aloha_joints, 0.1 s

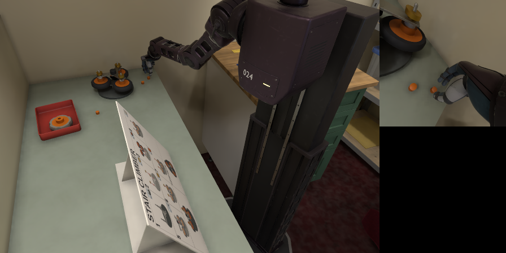R joints -16 38 81 47 16 -47 9, 31 -732 38, 0 0 -100, -3 -100 -1, 23, tips 13 21 105, 20 57 106, 5 57 106, -8 34 56, -18 33 50. Torso joints 798. Base. Camera 629 372 746, -47 -60 -65, -80 61 2
[-0.287, 0.671, 1.416, 0.829, 0.284, -0.827, 0.166, 0.28, 0.013, 0.021, 0.105, 0.020, 0.057, 0.106, 0.005, 0.057, 0.106, -0.008, 0.034, 0.056, -0.018, 0.033, 0.050, 0.798, 0.000, 0.000, 0.000]

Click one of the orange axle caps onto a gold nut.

[-0.284, 0.675, 1.413, 0.810, 0.285, -0.813, 0.162, 0.28, 0.013, 0.021, 0.105, 0.020, 0.057, 0.105, 0.005, 0.057, 0.106, -0.008, 0.034, 0.055, -0.018, 0.032, 0.049, 0.798, 0.000, 0.000, 0.000]
